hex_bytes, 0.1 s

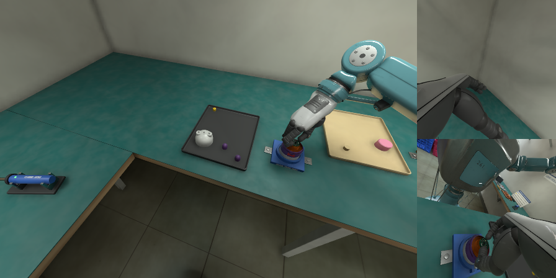R 232 350 295, -4 100 -2, -90 -4 -44, 10, tips 18 28 107, 18 63 108, 6 44 67. L -112 -25 329, 52 56 64, 76 4 -65, 96, tips 15 12 123, 21 -106 124, 4 -106 125. Base. Camera 407, 0 75 66, 100 0 0

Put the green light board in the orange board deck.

800800800800800800EE1800800800800800800800800800800800800800800800000800800800800800800800800800800800800
